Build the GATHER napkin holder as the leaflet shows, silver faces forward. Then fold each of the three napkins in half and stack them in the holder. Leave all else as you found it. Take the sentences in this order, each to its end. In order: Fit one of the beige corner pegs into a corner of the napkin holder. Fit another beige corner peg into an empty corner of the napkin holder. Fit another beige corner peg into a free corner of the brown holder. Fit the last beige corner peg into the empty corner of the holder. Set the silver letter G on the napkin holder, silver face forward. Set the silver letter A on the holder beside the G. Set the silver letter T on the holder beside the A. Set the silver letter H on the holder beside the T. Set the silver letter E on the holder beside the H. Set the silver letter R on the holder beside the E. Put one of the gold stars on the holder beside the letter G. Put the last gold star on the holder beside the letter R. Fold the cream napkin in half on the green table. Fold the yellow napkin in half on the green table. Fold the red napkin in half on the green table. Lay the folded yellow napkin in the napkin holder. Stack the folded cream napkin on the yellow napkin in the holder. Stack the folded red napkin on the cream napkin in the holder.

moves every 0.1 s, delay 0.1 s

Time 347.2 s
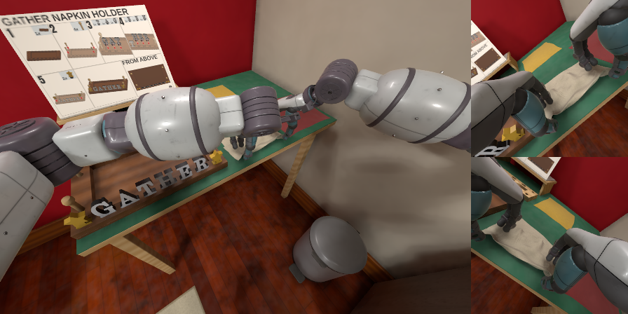C549 R543602375501600499439501579041t521527653i530588655m506588655e652557289 L506604351500600500539500408040t522472653i530412655m506412655e403558303

R496484506 L496483507e497484502
R494484510 L494484509e496489500
R492487512 L493486512
R492489513 L492488512
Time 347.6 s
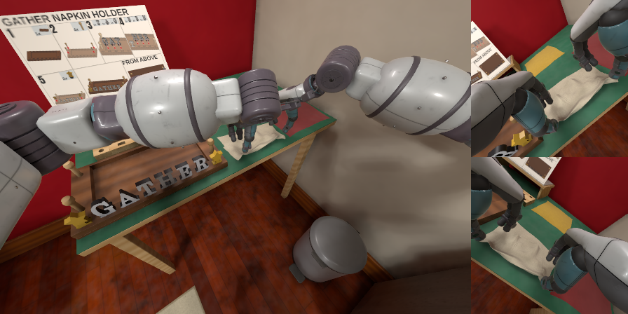C548 R541595377501600499439501579041t521527653i530588655m506588655e650556292 L504598354500600500539500408040t522472653i530412655m506412655e402551304

R493491511 L493491511
R494492510 L493491510
R495493508 L495493509
R495494506 L496494507
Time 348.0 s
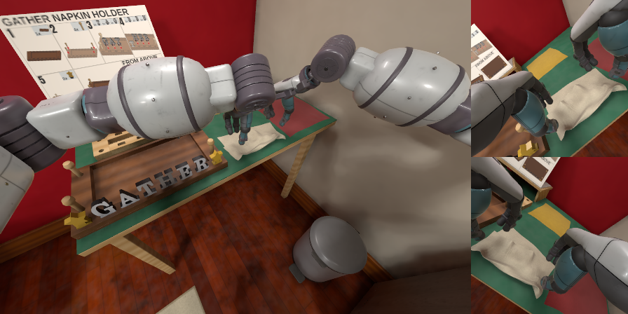C549 R539592381501600499439501579041t521527653i530588655m506588655e646557297 L502594358500600499539499408040t522472653i530412655m506412655e401549303

hold
L499499501
hold
hold
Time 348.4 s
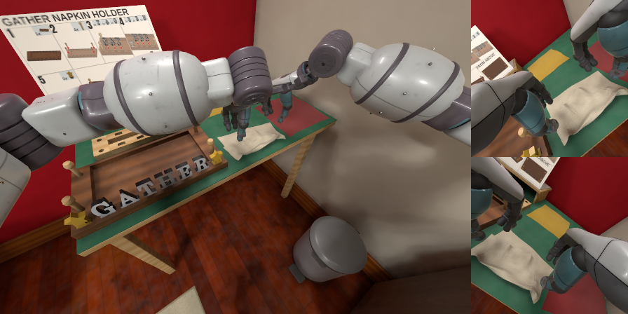C549 R537590383501600499439501579041t521527653i530588655m506588655e644557299 L501592360500600499539499408040t522472653i530412655m506412655e400548303

L500501499t500501500i500498500m500498500
L501502498t500505500i500495500m500495500
L501502497t500508500i500492500m500492500
L501502496t500510500i500490500m500490500
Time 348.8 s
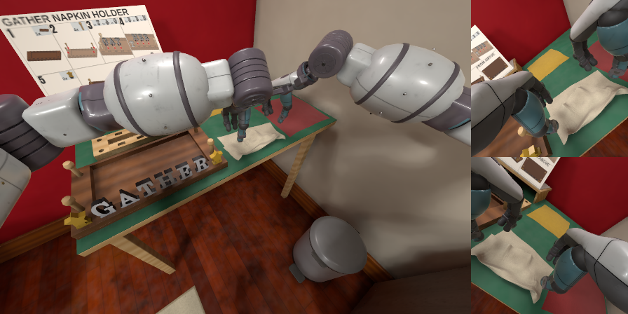C549 R537590383501600499439501579041t521527653i530588655m506588655e644557299 L501592359500600499539499408047t522475653i530409655m506408655e400548303

L502503495t500511500i500489500m500489500
L502504495t500511500i500489500m500489500
L502504494t500511500i500489500m500490500
L502503494499499500500t500511500i500490500m500490500e501499501
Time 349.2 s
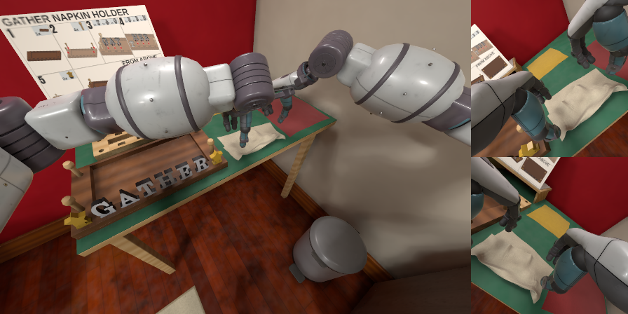C549 R537590383501600499439501579041t521527653i530588655m506588655e644557299 L501593358500600500539500408071t521487653i530396655m506396655e400549303

L503503493t500511500i500490500m500489500
L503504493t500511500i500490500m500489500
L503505493t500511500i500489500m500489500e500498500
L503505493t500510499i500493500m500490500e500492501
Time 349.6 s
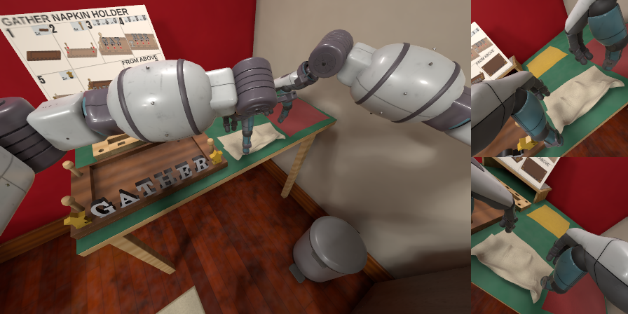C549 R537590383501600499439501579041t521527653i530588655m506588655e644557299 L502595354500600499540499408103t521504653i530380655m506380655e401549303

L503504492t500508498i500494499m500491499e499490501
L503506491499499500500i500495499e499493501
L502506492e501495501
L503506493m500499500
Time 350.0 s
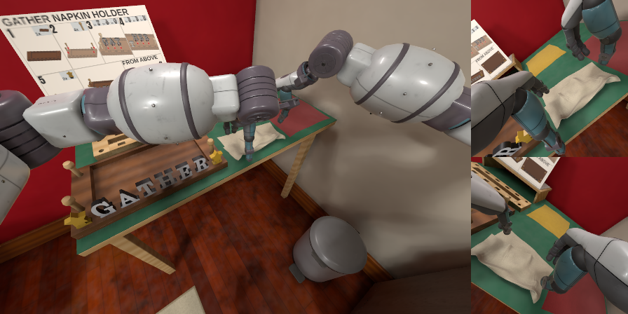C549 R537590383501600499439501579041t521527653i530588655m506588655e644557299 L504597351500600498540498408119t521513652i530371654m506370654e401546304

L503507493
L503508494
L502508495499499499500
L501508495
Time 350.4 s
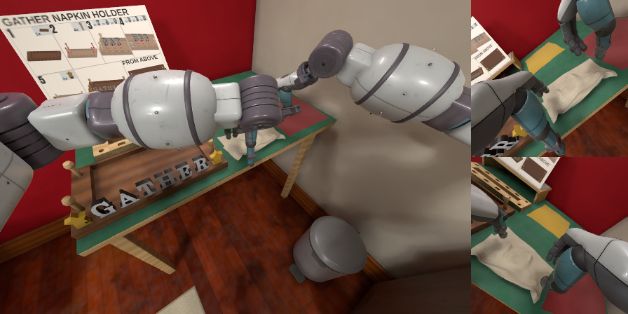C549 R537590383501600499439501579041t521527653i530588655m506588655e644557299 L505600349500600498540498409119t521514652i530370654m506369654e402547304

L501509496
L501509498
L501508499
L500508500
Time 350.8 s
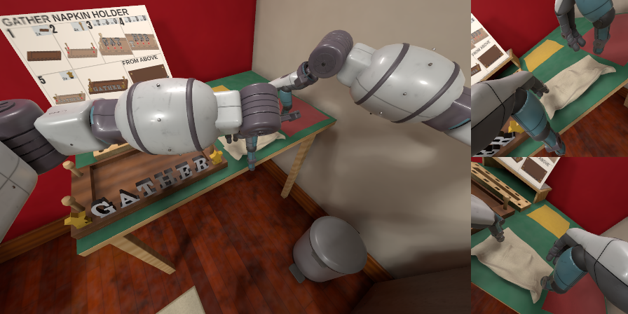C549 R537590383501600499439501579041t521527653i530588655m506588655e644557299 L505603347501600497541497409119t521514652i530370654m506369654e402550304

L500507500
L500506500500499500500e499501500
L500505500
L500505500
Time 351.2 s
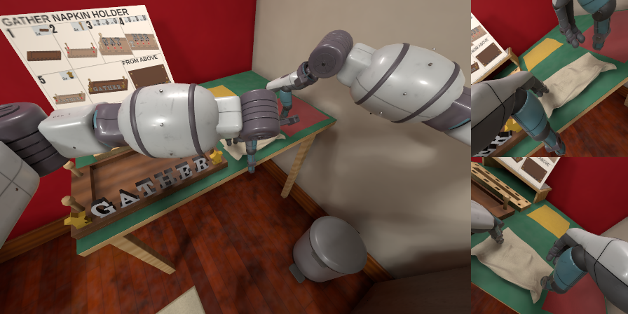C549 R537590383501600499439501579041t521527653i530588655m506588655e644557299 L505606347501600497542497409119t521514652i530370654m506369654e402552303

L500505500
L500504500
hold
L500501500
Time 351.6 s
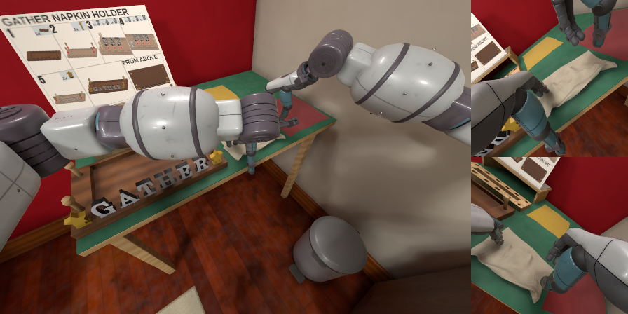C549 R537590383501600499439501579041t521527653i530588655m506588655e644557299 L505608347501600497542497409119t521514652i530370654m506369654e402552303

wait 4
L500501500
hold
L500502500
hold
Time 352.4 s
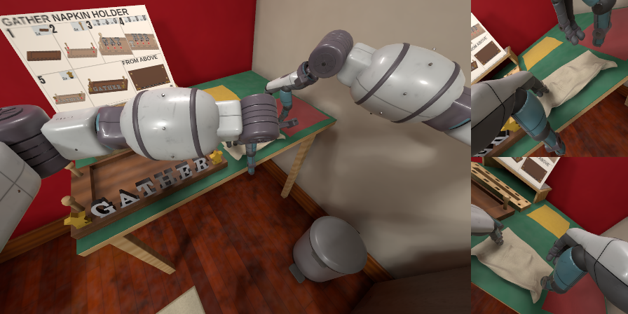C549 R537590383501600499439501579041t521527653i530588655m506588655e644557299 L505609347501600497542497409119t521514652i530370654m506369654e402553303

hold
hold
hold
Lm500500501
hold
L500501500
Lm501501500
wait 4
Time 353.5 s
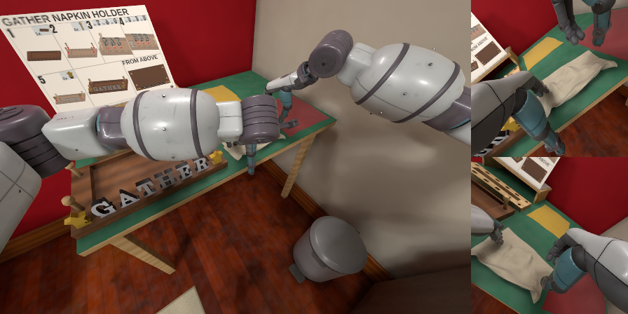C548 R537590383501600499439501579041t521527653i530588655m506588655e644557299 L505609347501600498542498409119t521514652i530370654m506370654e402553303

hold
L500501501
L499501502
L498501504
L498501505m500499500
L497501506
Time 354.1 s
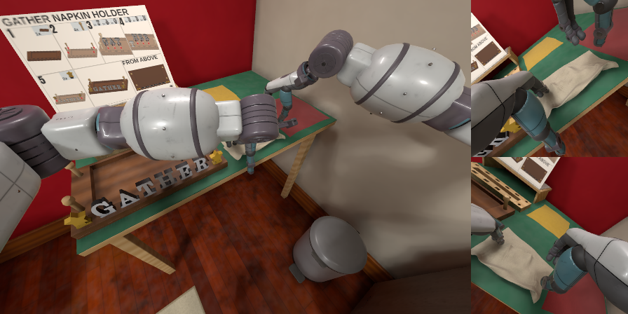C548 R537590383501600499439501579041t521527653i530588655m506588655e644557299 L505609348501600498542498409119t521514652i530370654m506371655e402553303

L496501507
L495501508m499498500
L495501508
L495501508
